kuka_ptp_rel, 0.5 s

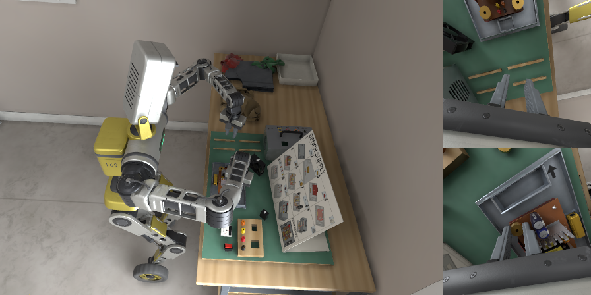R joints 97 19 -107 97 -85 74 5, 419 -35 873, 0 0 -100, -95 31 0, 21. L joints 94 55 -86 117 96 -96 -55, 385 210 964, -1 0 -100, -88 47 0, 28. Torso joints 375. Base. Camera 310 -742 1988, 2 64 -76, 100 3 5

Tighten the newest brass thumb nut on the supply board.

R: PTP_REL {A1 -0.48, A2 0.17, A3 0.87, A4 -0.04, A5 -0.48, A6 0.76, A7 -36.88}
R: GRIP(36.3)
L: PTP_REL {A1 0.16, A2 -0.02, A3 0.11, A4 -0.03, A5 0.19, A6 -0.17, A7 0.01}
SET_torso({t1 -1.5})
